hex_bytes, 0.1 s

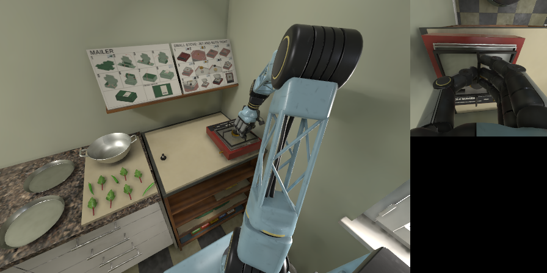R 229 567 741, -13 99 4, -90 -11 -42, 0, tips 0 -13 175, 30 10 177, 0 10 178, -30 11 178. Camera 725, 0 63 78, 100 0 0

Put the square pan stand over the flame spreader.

8158048268037B27F9FFF800800800800800800800800800800800800
